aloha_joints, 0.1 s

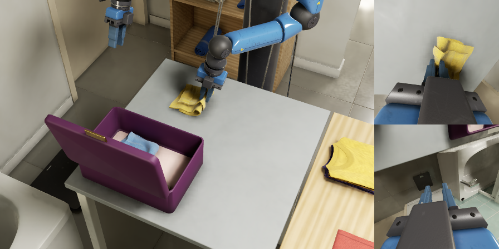R joints 21 -6 126 8 -99 -109, 436 -323 212, 37 0 -93, 93 0 37, 30. L joints -35 -4 97 4 -82 44, 372 -6 51, 10 -16 -98, 15 -97 17, 12. Torso joints 774. Base. Camera 1448 541 1225, -58 -34 -74, -50 87 0
[-0.607, -0.078, 1.692, 0.074, -1.439, 0.768, 0.13, 0.375, -0.104, 2.193, 0.139, -1.730, -1.897, 0.31, 0.774, 0.000, 0.000, 0.000]

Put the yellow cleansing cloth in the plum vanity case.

[-0.607, -0.078, 1.786, 0.066, -1.520, 0.764, 0.09, 0.374, -0.103, 2.192, 0.138, -1.730, -1.897, 0.31, 0.775, 0.000, 0.000, 0.000]
